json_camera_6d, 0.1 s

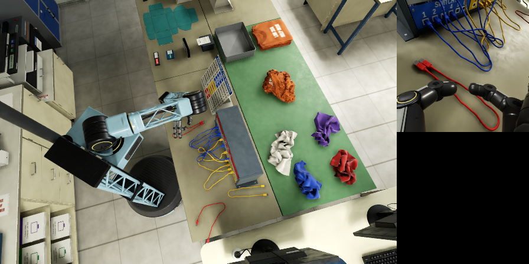R -81 -45 1729, 54 69 48, -52 72 -45, 20, tips 0 -23 158, 30 125 157, 0 21 160, -30 125 157. Camera 1659, -5 -37 -93
{"arm": {"position": [-0.081, -0.045, 1.729], "rotation": [0.658, 0.009, -0.753, -0.524, 0.723, -0.450], "gripper": 0.020, "thumb": [0.000, -0.023, 0.158], "index": [0.030, 0.125, 0.157], "middle": [0.000, 0.021, 0.160], "ring": [-0.030, 0.125, 0.157]}}

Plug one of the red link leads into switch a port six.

{"arm": {"position": [-0.100, -0.033, 1.734], "rotation": [0.560, 0.192, -0.806, -0.738, 0.558, -0.380], "gripper": 0.020, "thumb": [0.000, -0.023, 0.158], "index": [0.030, 0.125, 0.157], "middle": [0.000, 0.020, 0.161], "ring": [-0.030, 0.125, 0.157]}}
